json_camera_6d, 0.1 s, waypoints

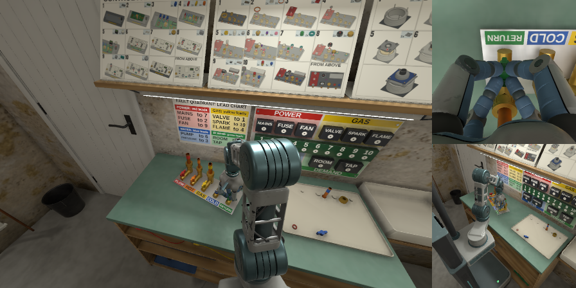R 69 247 754, 0 79 61, -24 -59 77, 12, tips 0 -15 157, 16 0 157, 0 16 157, -15 0 157. Base. Camera 735, 0 -79 -61
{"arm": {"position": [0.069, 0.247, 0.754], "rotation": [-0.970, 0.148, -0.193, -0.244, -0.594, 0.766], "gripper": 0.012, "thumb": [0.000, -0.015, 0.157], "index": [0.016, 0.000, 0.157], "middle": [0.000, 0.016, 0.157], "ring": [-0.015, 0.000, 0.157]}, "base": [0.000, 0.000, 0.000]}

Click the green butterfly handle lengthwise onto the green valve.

{"arm": {"position": [0.069, 0.253, 0.759], "rotation": [-0.969, 0.153, -0.192, -0.246, -0.592, 0.767], "gripper": 0.001, "thumb": [0.000, 0.000, 0.149], "index": [-0.005, 0.001, 0.145], "middle": [0.001, -0.007, 0.144], "ring": [0.004, 0.001, 0.146]}, "base": [0.000, 0.000, 0.000]}
